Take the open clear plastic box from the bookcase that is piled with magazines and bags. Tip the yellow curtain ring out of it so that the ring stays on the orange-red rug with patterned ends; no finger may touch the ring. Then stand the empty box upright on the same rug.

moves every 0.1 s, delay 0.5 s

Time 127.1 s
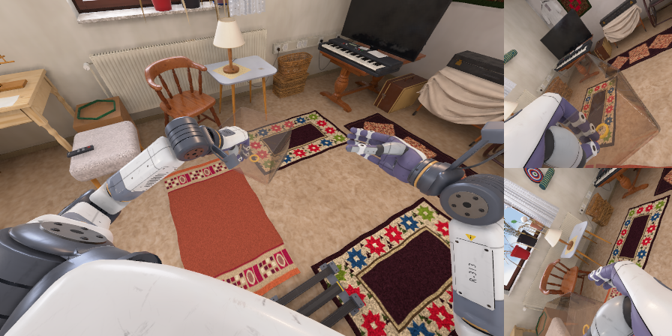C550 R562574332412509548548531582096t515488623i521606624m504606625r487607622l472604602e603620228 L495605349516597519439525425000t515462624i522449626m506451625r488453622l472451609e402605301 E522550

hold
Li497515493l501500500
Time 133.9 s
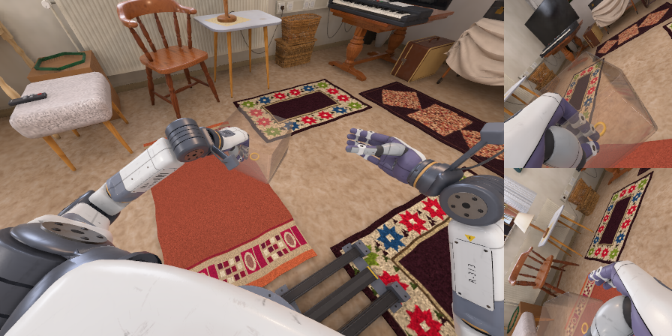C550 R562575332412509548548531582096t515488623i521606624m504606625r487607622l472604602e603621227 L495606349517597520439526425000t515462624i522449626m503451625r488453622l473452609e402607299 E522550

R500521500e500521500 L499520500e500521500
R500520500e500521501 L499520500e500521500
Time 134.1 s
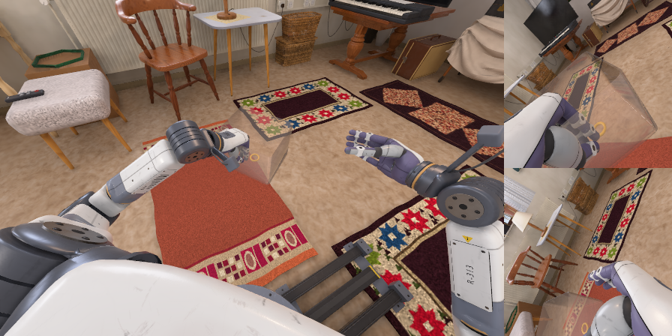C550 R562576332412509548548531582096t515488623i521606624m504606625r487607622l472604602e603621227 L495607349517597520439526425000t515461624i522449626m503451625r488453622l473452609e402607299 E522550

R500521500e500521500 L500521500e500521500
R500519500e501520501 L500518500e500520502
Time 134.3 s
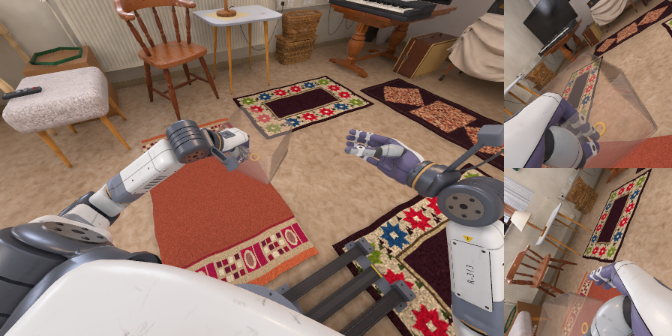C550 R562576332412509548548531582096t515488623i521606624m504606625r487607622l472604602e603621227 L495607349517597520439526425000t515462624i522449626m503451625r488453622l473452609e402607299 E522550

R500513500e502517504 L500512500e501517504
Re501510504 Le501510503
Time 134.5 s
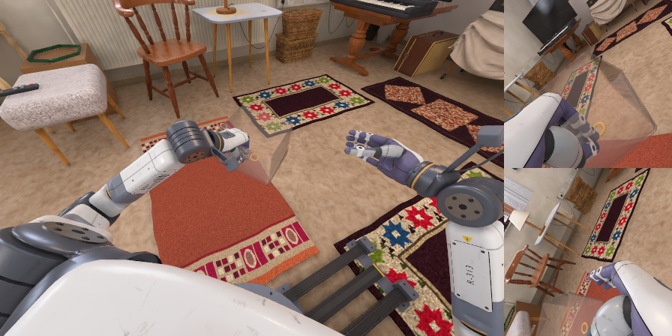C550 R562576332412509548548531582096t515488623i521606624m504606625r487607622l472604602e603621227 L495607349517597520439526425000t515462624i521449626m503451625r488453622l473451609e402607299 E522550

hold
R500499499
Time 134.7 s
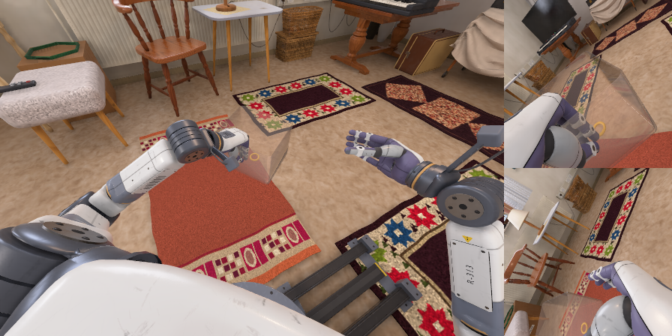C550 R562576332412509548548531582096t515488623i521606624m504606625r487607622l472604602e603621227 L495607349517597520439526425000t515462624i521449626m503451625r488453622l473451609e402607299 E522550

hold
hold
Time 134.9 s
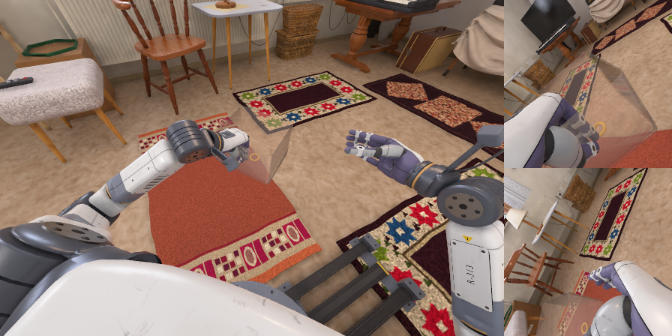C550 R562575332412509548548531582096t515488623i521606624m504606625r487607622l472604602e603621228 L495606349517597520439526425000t515462624i521449626m503451625r488453622l473451609e402607300 E522550

L496502501501501501500
L489505504501503503500
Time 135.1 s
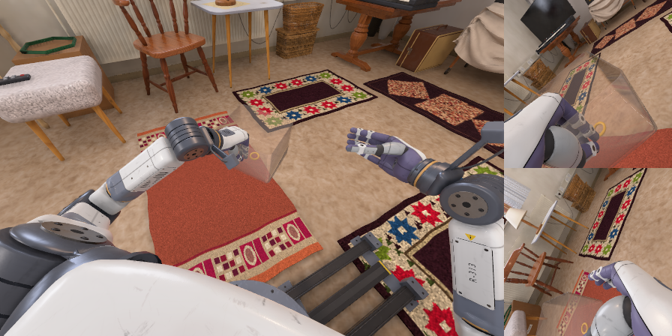C550 R562574332412509548548531582096t515488623i521606624m504606625r487607622l472604602e604619229 L495605349517597520439526425000t515462624i521449626m503451625r488453622l473451609e402605301 E522550

L479510509501505507500
L471514513501507510500
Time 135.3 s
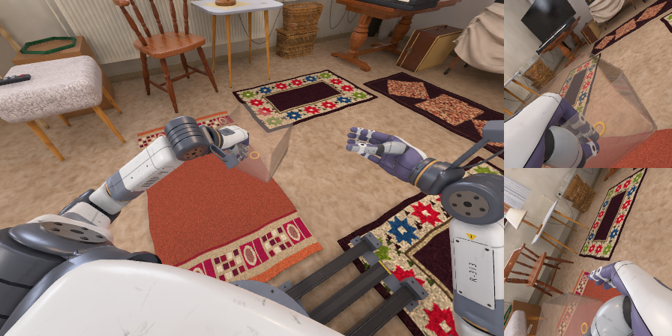C550 R562574332412509548548531582096t515488623i521606624m504606625r487607622l472604602e604619229 L495605349517597520439526425000t515462624i521449626m503451625r488453622l473451609e402605300 E522550

L463518517502510513500t498470486i497521490m502509495
L457520519502511514500
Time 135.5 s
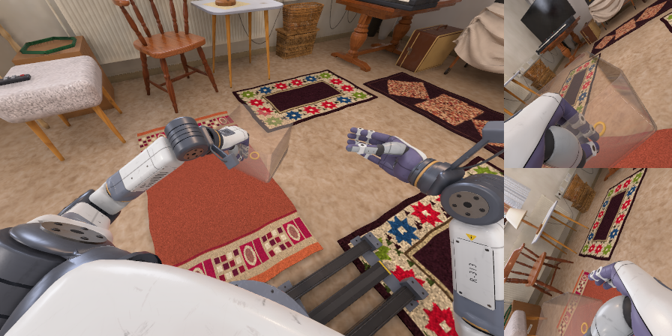C550 R562574332412509548548531582096t515488623i521606624m504606625r487607622l472604602e604619228 L495605349517597520439526425000t515462624i521449626m503451625r488453622l473451609e402605300 E522550

L456521519502511514500
L456521519502511515500i497519491
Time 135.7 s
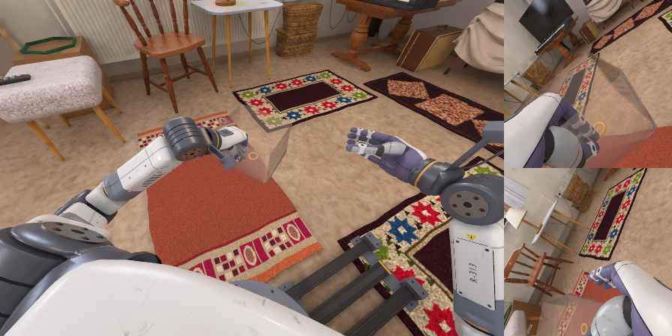C550 R562574332412509548548531582096t515488623i521606624m504606625r487607622l472604602e603619228 L492606350514597520436524427000t515462624i521449626m503451625r488453622l473451609e398602299 E522550

L456522519502512515500
L455522519503512515500
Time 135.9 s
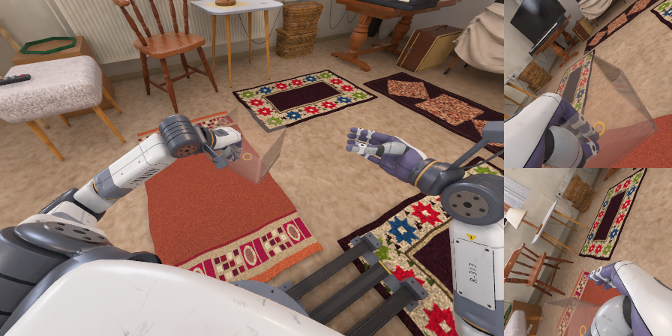C550 R562574332412509548548531582096t515488623i521606624m504606625r487607622l472604602e603619228 L485610353507598520430519431000t515462624i521449626m503451625r488453622l473451609e391596297 E522550

L456522519503511515500
L456522519502511515500
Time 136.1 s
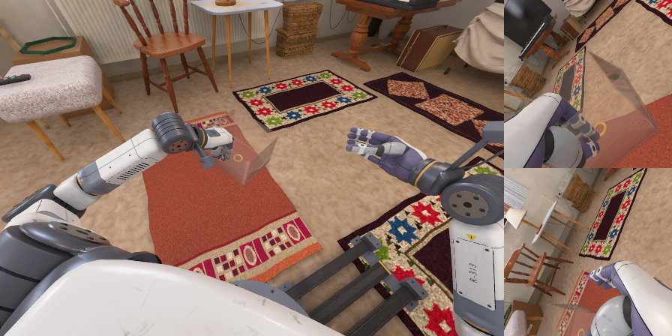C550 R562574332412509548548531582096t515488623i521606624m504606625r487607622l472604602e604619228 L475615358498598521423512437000t515462624i522450626m505451625r488452622l473451609e385589295 E522550

L456522519502511515500
L455522519502512516500
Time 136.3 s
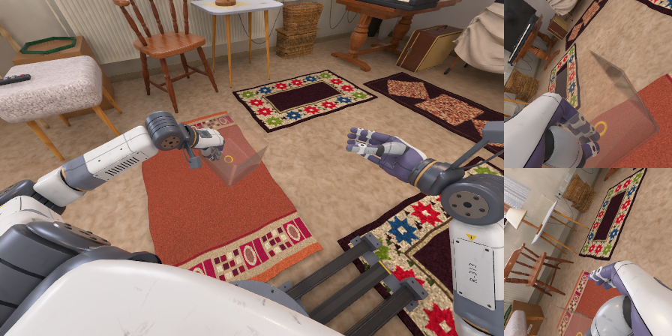C550 R562574332412509548548531582096t515488623i521606624m504606625r487607622l472604602e604619228 L465619362489597522417503444000t515462624i521450626m505451625r488452622l473451609e381582294 E522550

L456522518502512515500
L456522519503511515500
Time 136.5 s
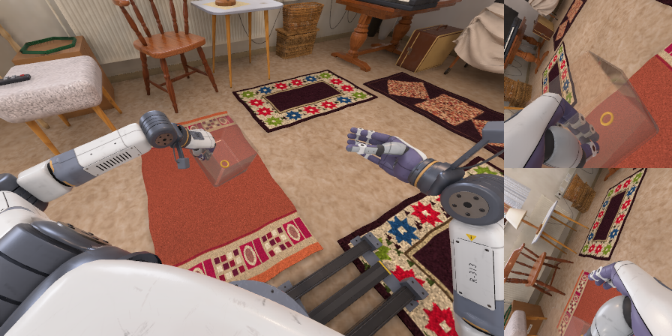C550 R562574332412509548548531582096t515488623i521606624m504606625r487607622l472604602e604619228 L455624366481595526412495452000t515462624i521449626m505451625r488452622l473451609e378576293 E522550

L456522519503511515500
L455523518502512516500
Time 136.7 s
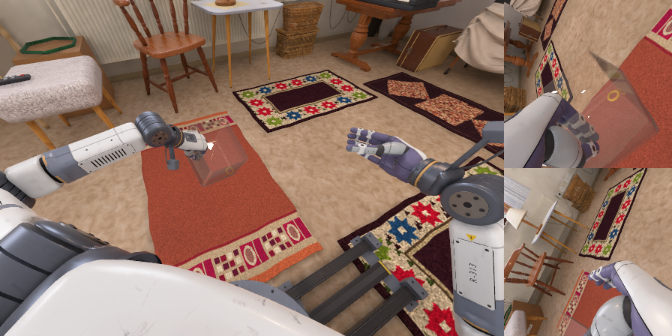C550 R562574332412509548548531582096t515488623i521606624m504606625r487607622l472604602e604619228 L446629370472592528410486459000t515462624i521450626m505451625r488452622l473451609e377573293 E522550

L455523518502512515500
L456522518502511515500
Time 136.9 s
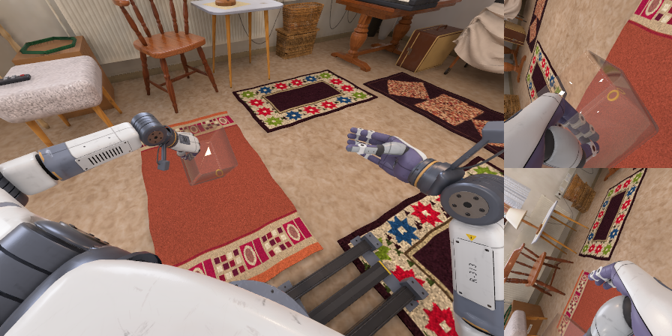C550 R562574332412509548548531582096t515488623i521606624m504606625r487607622l472604602e604619228 L436633375465588532409476467000t515462624i521450626m505451626r488452622l473451609e377572293 E522550

L456523518502511515500
L457522518503511516500
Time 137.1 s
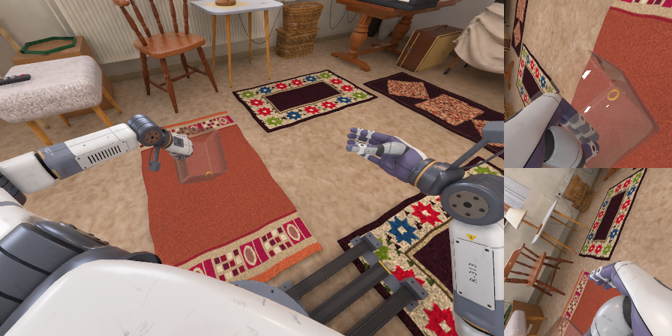C550 R562574332412509548548531582096t515488623i521606624m504606625r487607622l472604602e604619228 L426638379458583537410466473000t515462624i521450626m505451626r488452622l473451609e377572293 E522550

L463522515504510516500
L472521509505507515500
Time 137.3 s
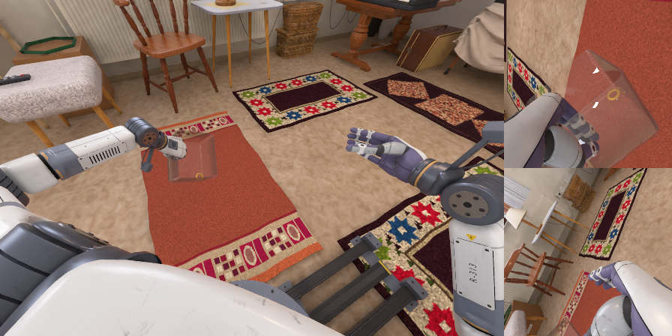C550 R562574332412509548548531582096t515488623i521606624m504606625r487607622l472604602e604619228 L416643383452577542412456481000t515462624i521450626m505451626r488452622l473451609e378574294 E522550

L486521502507503515500l502501499
L499520496509500515500
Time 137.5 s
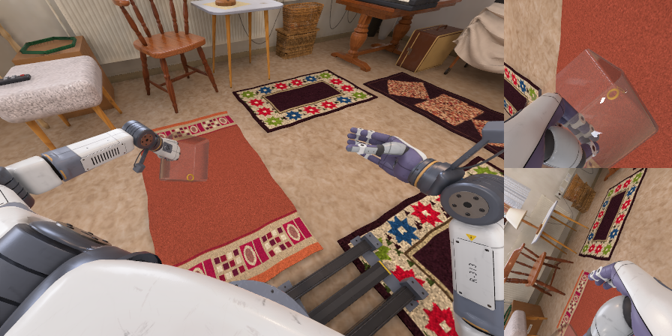C550 R562574332412509548548531582096t515488623i521606624m504606625r487607622l472604602e604619228 L407648387448571547416447487000t515462624i521450626m505451626r488452622l473451609e379577294 E522550

L510519491512498514500
L516518489513496513500t499470486l500499500
